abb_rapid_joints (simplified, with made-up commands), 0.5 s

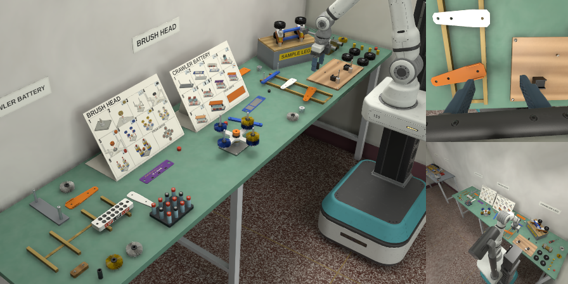R joints 87 13 129 -5 34 3, 68 -398 122, -4 -7 -100, -100 -7 5, 69. Torso joints 416. Base. Camera 2110 555 1239, -65 -50 -58, -61 79 0
MoveAbsJ [87.3,12.9,129.1,-4.7,34.3,2.5], v10, fine, tool0;
g_MoveTo 69.1;
Set_torso [416.2];
Set_base [0.0,0.0,0.0];

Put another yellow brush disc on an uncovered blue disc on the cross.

MoveAbsJ [87.3,12.9,129.1,-4.7,34.3,2.6], v30, fine, tool0;
Set_base [-14.5,-0.2,-0.1];
